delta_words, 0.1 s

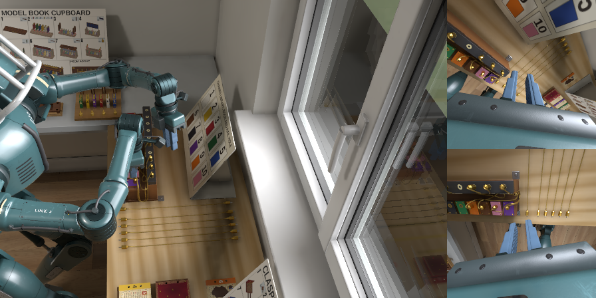R -186 1167 1086, -3 100 9, 37 10 -92, 17. L -72 1122 1168, 13 97 -18, 68 -22 -70, 17. Base. Camera 1349, 6 69 72, 100 -8 0

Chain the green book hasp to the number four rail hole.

R right 13 down 9 near 65 tipnear 5 cw 2 tipleft 13 L right 20 down 2 near 10 tipaway 7 cw 7 tipright 8
